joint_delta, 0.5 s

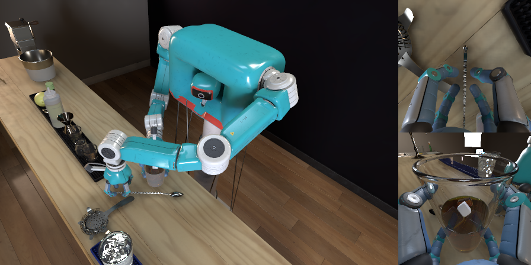R joints 8 7 -43 110 19 -32 127, 400 78 1116, 58 79 -20, 49 -53 -69, 101, tips 0 -63 123, 61 0 123, 0 52 123, -50 0 123. L joints 71 16 -63 62 -111 87 -30, 525 44 1074, 2 -3 -100, 6 -100 3, 28, tips 0 21 123, 21 0 123, 0 -21 123, -21 0 123. Torso joints 671. Camera 751 577 1821, -57 -50 -65, -71 70 8

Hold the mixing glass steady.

R500501500500501501500485t499509502i487507501m494482499r518506498 L498489492478503503487499t500500500i501500500m500500500r501500500
